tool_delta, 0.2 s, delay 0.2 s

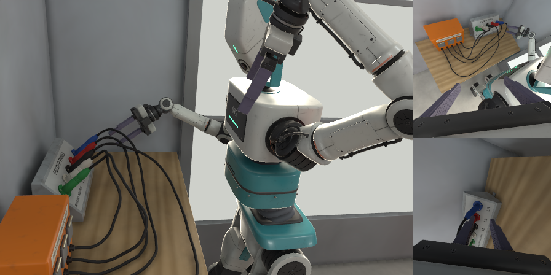R -334 600 1399, -75 47 -47, 47 87 13, 45. L 112 200 794, -26 90 35, 19 -30 93, 128. Base. Camera 751, 3 38 93, 100 -8 0

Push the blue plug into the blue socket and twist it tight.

R499504475491504461500 L500500500 B500500500
